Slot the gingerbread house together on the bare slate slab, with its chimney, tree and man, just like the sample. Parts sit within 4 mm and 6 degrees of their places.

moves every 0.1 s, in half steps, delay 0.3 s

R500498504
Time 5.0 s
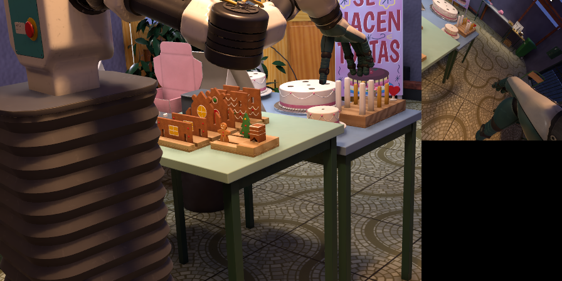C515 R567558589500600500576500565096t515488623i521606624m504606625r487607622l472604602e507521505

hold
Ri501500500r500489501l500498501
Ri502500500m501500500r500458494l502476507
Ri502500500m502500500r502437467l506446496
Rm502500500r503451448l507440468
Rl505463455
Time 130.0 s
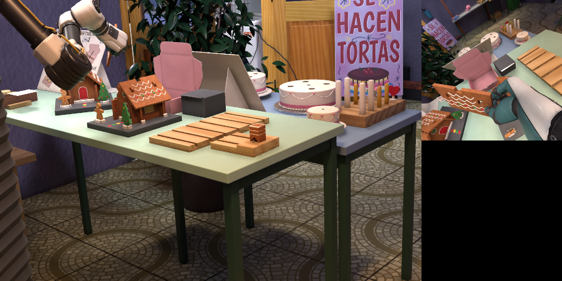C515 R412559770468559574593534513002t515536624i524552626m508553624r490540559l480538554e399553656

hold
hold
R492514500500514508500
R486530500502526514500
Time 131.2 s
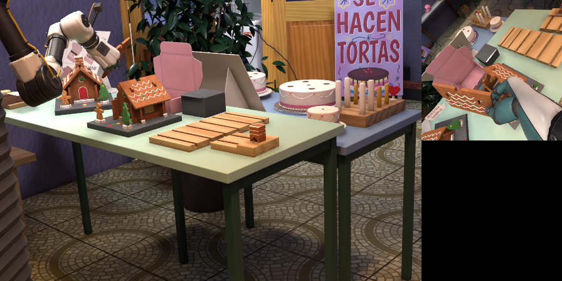C515 R408572770485553583583552481002t515536624i524552626m508553624r490540559l480538554e377566663

R484540498500534518500
R486540498500532518500
R492538494500528516500
R498536492502524512500
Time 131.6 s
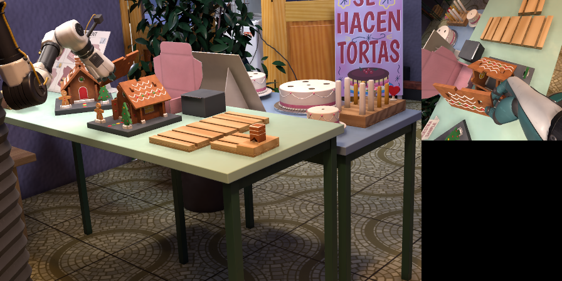C515 R406580769498552585569562463002t515536624i524552626m508553624r490540559l480538554e365569667

R500524492502514508500
hold
R498498498
hold
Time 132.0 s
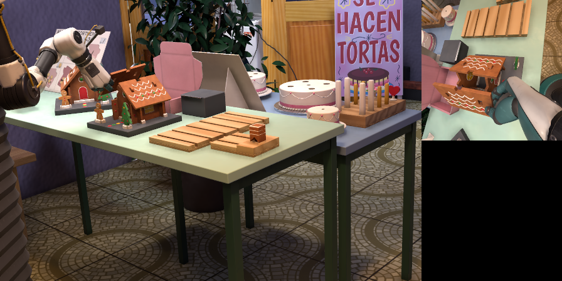C515 R405589768509552585554569452002t515536624i524552626m508553624r490540559l480538554e359570669

hold
hold
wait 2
R500496498
hold
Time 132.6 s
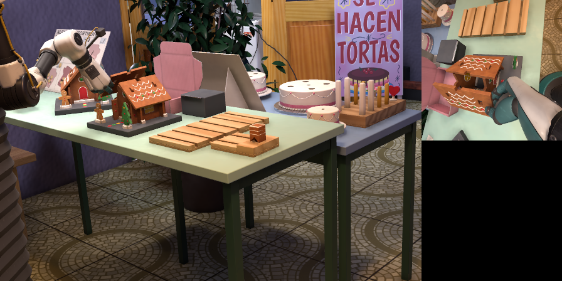C515 R405589768509552585554569452002t515536624i524552626m508553624r490540559l480538554e359570668

hold
hold
R498496502498502502500
R498494504496506506500
R500494504498506506500
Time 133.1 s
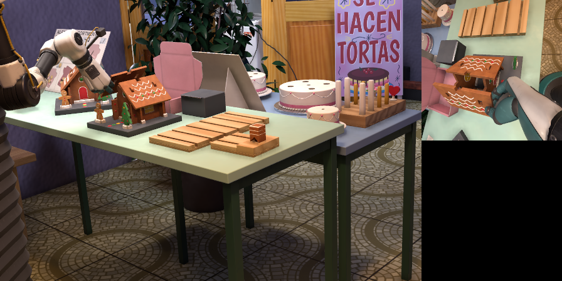C515 R406589768509552585554569452002t515536624i524552626m508553624r490540559l480538554e360570668

R502498498
R504504494
R504506492
R504506494
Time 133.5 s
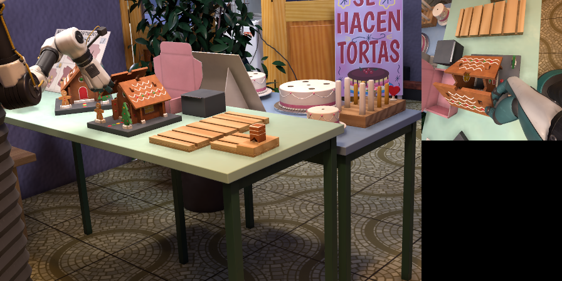C515 R406589768510554584550570449002t515536624i524552626m508553624r490540559l480538554e360570670

R504504494
R504504494
R504504494
R504506494
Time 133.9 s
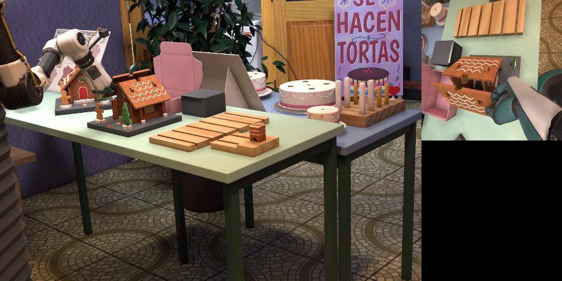C515 R407591767510554584550570449002t515536624i524552626m508553624r490540559l480538554e362570669

R504506492
R504506492
R504504494
R504506494
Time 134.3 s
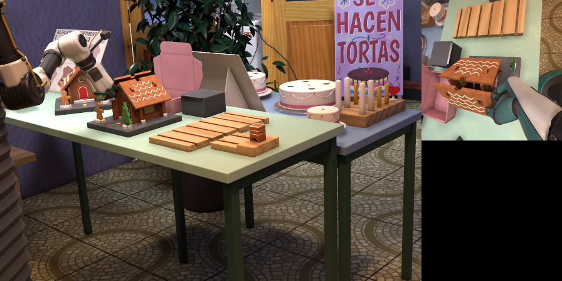C515 R408592766510554584550570449002t515536624i524552626m508553624r490540559l480538554e363570667

R504506494
R504506494
R502502496
hold
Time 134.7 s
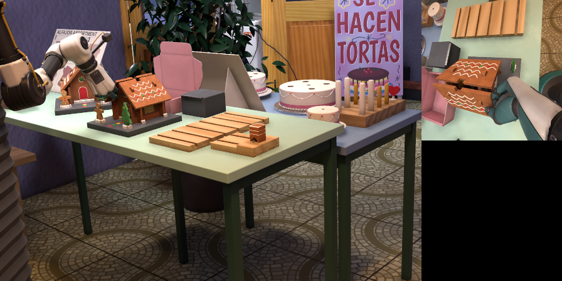C515 R409594764510554584550570449002t515536624i524552626m508553624r490540559l480538554e365570665

hold
hold
Rt502524490i497487495m498491496l499500500
Rt500506498i499497499m500498499l499500500
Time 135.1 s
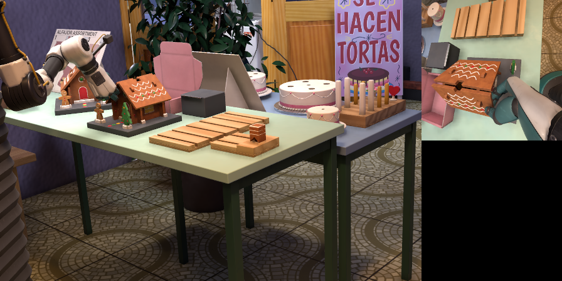C515 R410595764510554584550570449002t515536624i524552626m508553624r490540559l480538554e366569664

Rt500499500i500502500m500501500l501500500
Rt500497500i500505501m501504500l501500500
Rt500495500i500508500m500507500r500500501l501500501
R498498500t500489500i500514500m500513501r500500503l500500503
Ri500514500m499510501r500500504
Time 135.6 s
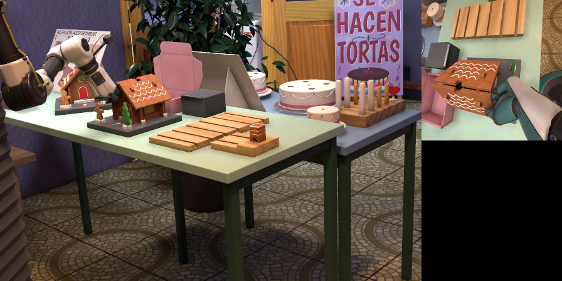C515 R410595764510554584550570449005t515533624i524553626m508553624r490540559l479538554e366569664

Rt500497500i500507499r500500502
Rt500502500i500501499r500500502l500500501
Rt500503500m499501500r500500502l500500501
Rt500502500
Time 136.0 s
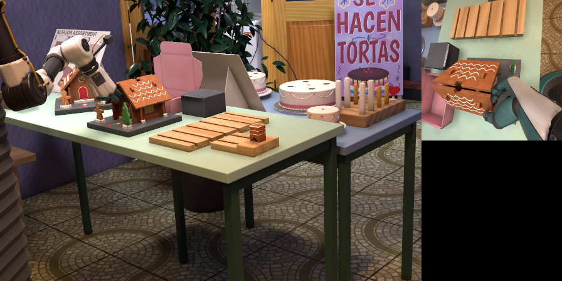C515 R410595763510554584550570449027t515524624i524566626m508565625r490540561l479538556e366569663

Rr500500502l500501501
hold
Rr500500502l500501501
hold
Rt500498500i500502500m500503500
R496486482t500486500i500514500m500515500
R493472458t500485500i500515500m500515500
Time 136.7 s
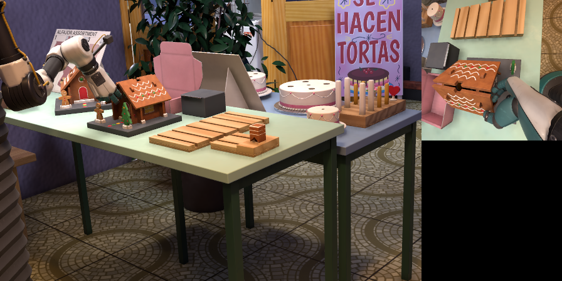C515 R410595763510554584550570449026t515526624i524568625m506567625r490540566l478539559e366570663

R489466436496494496500t500488500m500511500
R487470426492484492500
R485478426490474488500
R483488432488470484500i500501500
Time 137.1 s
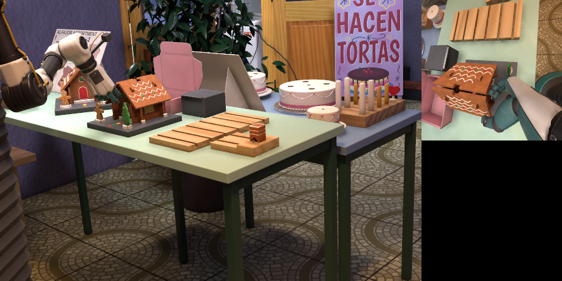C515 R409591756509555583551569449055t515512625i524582626m506582625r490540566l478539559e368569656

R483494440488468484500
R483496442488468484500
R489496446488468484500
R497498450486468482500
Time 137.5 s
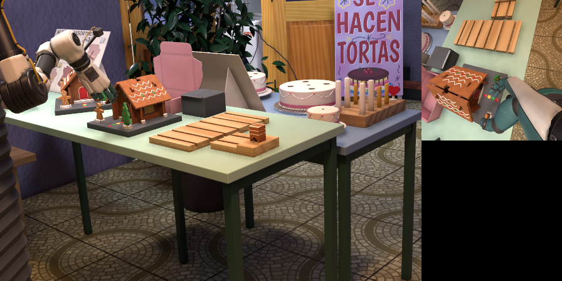C515 R406589743501560580565561454058t515510624i524583625m506583625r490540566l478539559e372565643

R513498464486466484500
R528496480488466484500
R548496499488468484500
R564498515488472486500
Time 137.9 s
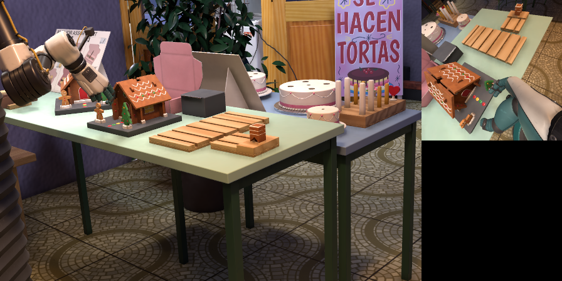C515 R405589731490567573581549466058t515510625i524583625m506583625r490540566l478539559e380557627

R576502529488472486500
R587506541488472486500
R595508548490472486500
R597510550490476486500
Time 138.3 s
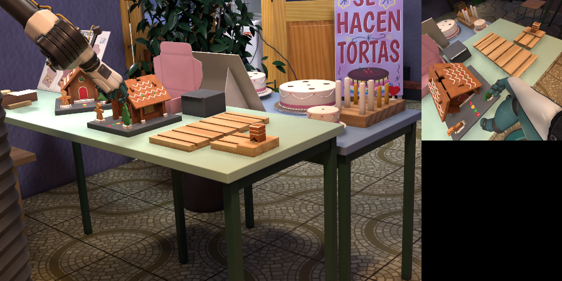C515 R418589732481575563592536484058t515510625i524583625m506583625r490540566l478539559e412528628

R597512550490476486500
R595514552490478488500
R577512543494482488500
R540508525496490494500
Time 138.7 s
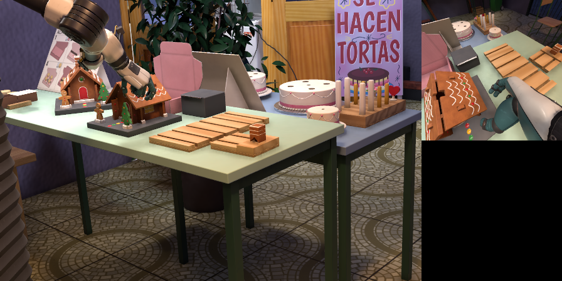C515 R435592740478581555596528497058t515510625i524583625m506583625r490540566l478539559e418523635

hold
hold
hold
hold
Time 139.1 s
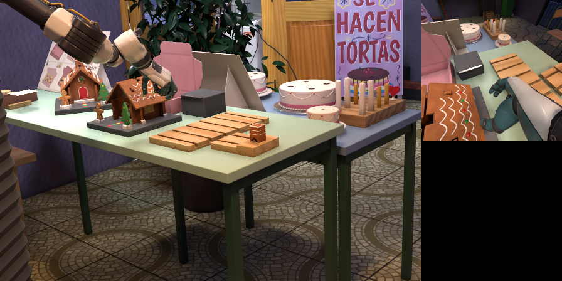C515 R449594746477584549597523507058t515510625i524583625m506583625r490540566l478539559e413535643

hold
B499499500
B496496498
B492492495
